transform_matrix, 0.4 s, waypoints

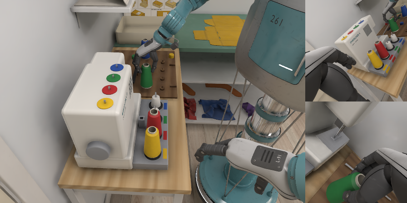R 428 -331 132, 0 -1 -100, 91 -41 0, 35, tips 15 22 124, 21 71 125, 4 72 125. L 496 236 254, -4 -27 -96, -52 83 -21, 96, tips 15 12 123, 21 -106 124, 4 -106 125. Base. Camera 722 368 624, -31 -68 -66, -91 42 0
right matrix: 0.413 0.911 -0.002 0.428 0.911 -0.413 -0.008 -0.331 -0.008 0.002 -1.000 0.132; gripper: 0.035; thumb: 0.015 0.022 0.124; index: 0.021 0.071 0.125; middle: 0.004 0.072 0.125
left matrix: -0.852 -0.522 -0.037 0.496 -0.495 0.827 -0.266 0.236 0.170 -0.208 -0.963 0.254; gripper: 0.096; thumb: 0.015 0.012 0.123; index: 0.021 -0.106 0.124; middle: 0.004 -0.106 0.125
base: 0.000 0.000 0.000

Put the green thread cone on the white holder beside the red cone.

right matrix: 0.146 0.989 -0.003 0.443 0.989 -0.146 -0.009 -0.259 -0.009 -0.001 -1.000 0.195; gripper: 0.020; thumb: 0.017 0.041 0.120; index: 0.021 0.057 0.122; middle: 0.005 0.064 0.123
left matrix: -0.852 -0.522 -0.037 0.497 -0.495 0.827 -0.266 0.237 0.170 -0.208 -0.963 0.254
